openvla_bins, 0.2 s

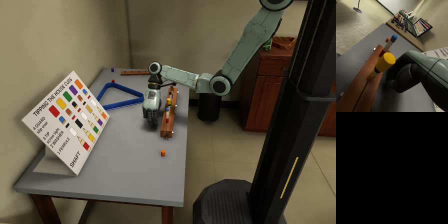R -68 47 1268, -1 83 55, -23 54 -81, 9, tips 19 41 148, 31 70 150, 8 68 150, -13 48 73. Base. Camera 767, 1 -83 -55

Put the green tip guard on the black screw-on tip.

128 128 128 128 128 128 0 128 128 128 128 128 128 128 128 128 128 129 126 128 128 128
